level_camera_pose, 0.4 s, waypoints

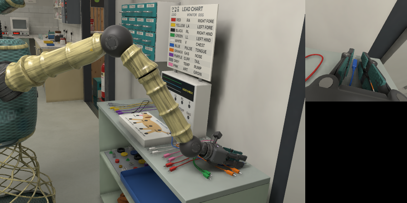R 377 538 1020, 92 32 24, 25 -1 -97, 23. Base. Camera 1328, 1 29 96, 100 -4 0
R594634505592532524525499403023 B500500500

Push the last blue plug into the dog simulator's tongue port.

R594634505592532524525499403000
